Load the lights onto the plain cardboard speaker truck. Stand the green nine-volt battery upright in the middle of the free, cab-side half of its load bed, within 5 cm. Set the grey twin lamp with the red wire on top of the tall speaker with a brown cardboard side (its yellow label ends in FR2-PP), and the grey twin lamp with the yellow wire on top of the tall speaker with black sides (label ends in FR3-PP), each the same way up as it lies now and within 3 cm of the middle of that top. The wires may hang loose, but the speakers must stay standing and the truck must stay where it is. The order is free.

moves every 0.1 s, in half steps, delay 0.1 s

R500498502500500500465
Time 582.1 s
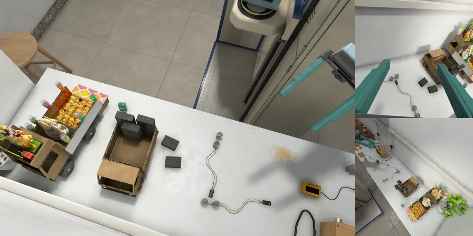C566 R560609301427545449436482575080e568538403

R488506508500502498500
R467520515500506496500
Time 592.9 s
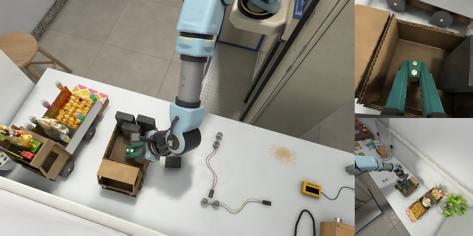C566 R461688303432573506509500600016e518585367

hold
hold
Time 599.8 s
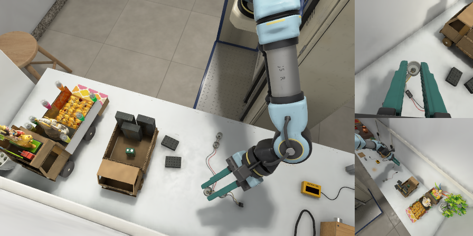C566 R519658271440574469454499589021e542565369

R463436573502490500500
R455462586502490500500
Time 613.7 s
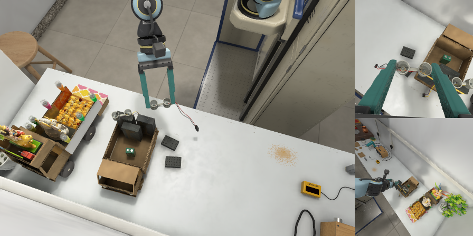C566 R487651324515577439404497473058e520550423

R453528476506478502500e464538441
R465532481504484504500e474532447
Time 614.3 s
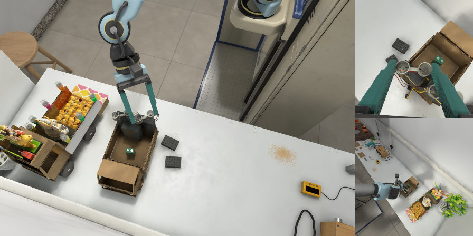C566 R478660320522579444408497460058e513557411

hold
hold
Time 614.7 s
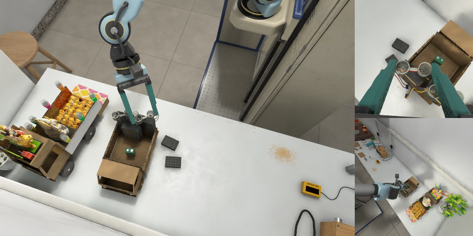C566 R478659320522579443408497460058e513557411

hold
R502498500
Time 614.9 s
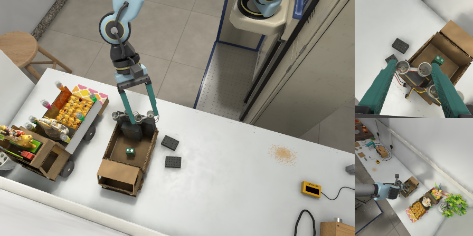C566 R478659320522579443408497460058e513557411

hold
hold
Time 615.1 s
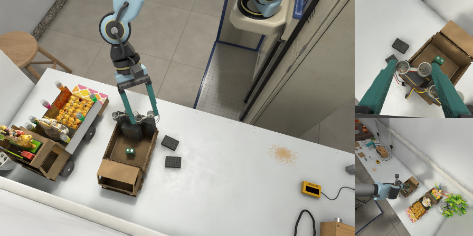C566 R478659320522579443408497460058e513557411

hold
hold
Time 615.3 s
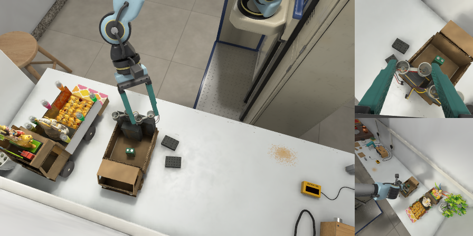C566 R478659320522579443408497460058e513557411

hold
hold
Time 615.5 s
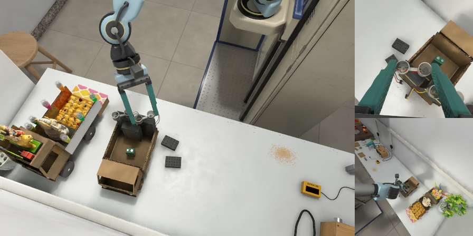C566 R478659320522579443408497460058e513557411

R502500500
R500504500500502500500
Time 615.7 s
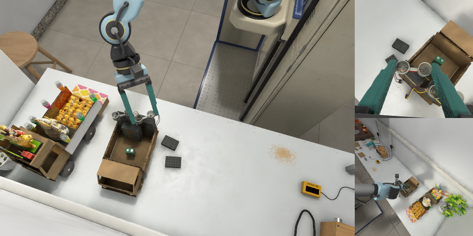C566 R478660320522579443408497460058e513557411

R500506500
R500506500500502500500
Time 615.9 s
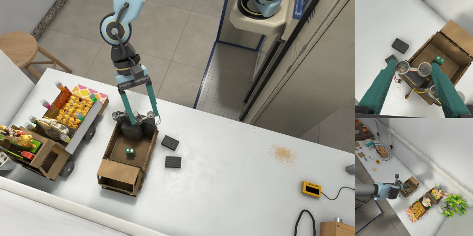C566 R478661320521579443408497461058e513558411

hold
R500502500
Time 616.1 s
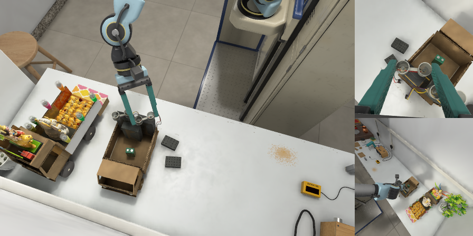C566 R478661320521579443408497461058e513558411

R500502502
R502502502
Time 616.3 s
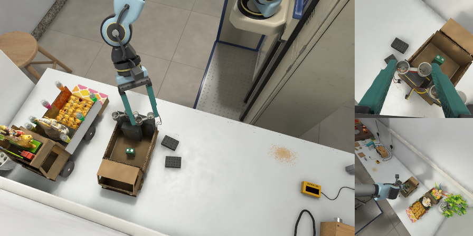C566 R478661320521580443408497461058e512558411

R502502500
hold
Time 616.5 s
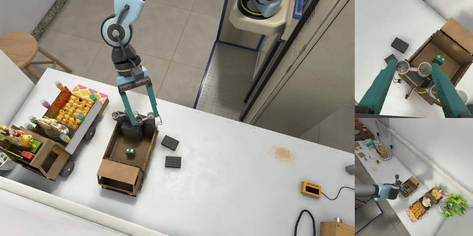C566 R478662320521579443408497461058e512558411

hold
R500498502
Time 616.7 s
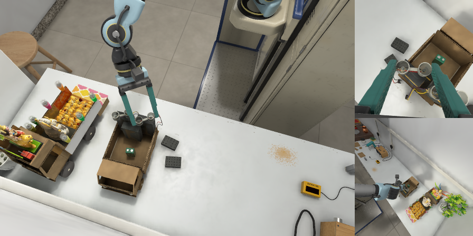C566 R478662319521579443408497461058e512558411

hold
R500498502500500500513
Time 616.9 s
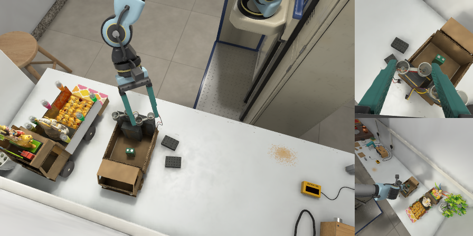C566 R478662320521579443408497461058e512558411

hold
hold
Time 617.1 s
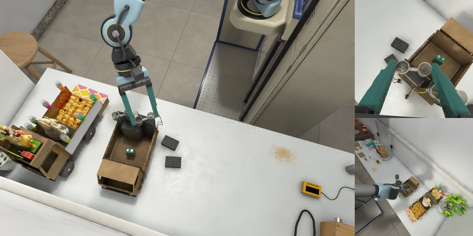C566 R478662320521580443408497461067e512558411

hold
R500488502
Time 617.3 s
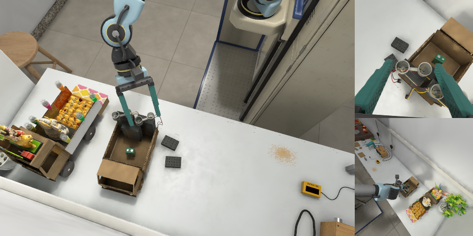C566 R478662320521580443408497461071e512558411

R498468508
R495444518
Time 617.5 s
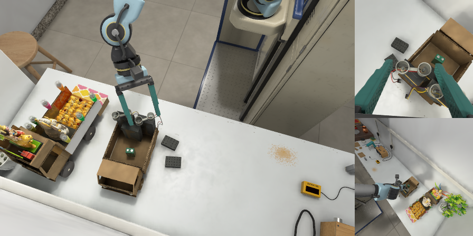C566 R478659320521580443408497461071e514557411

R491422528
R489408534
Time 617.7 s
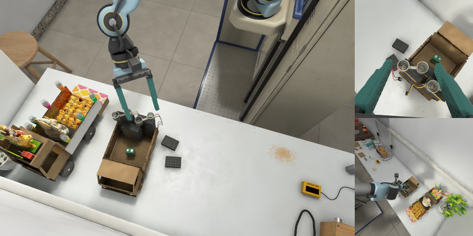C566 R477651323521580443408497462071e517553414

R489406536
R489416534
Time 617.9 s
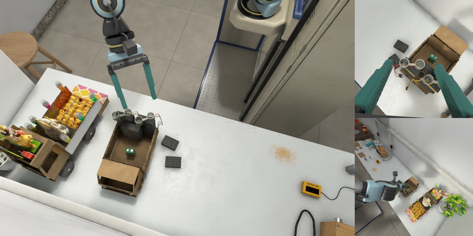C566 R476641327521580443408497462071e522549417

R491434526
R495458518
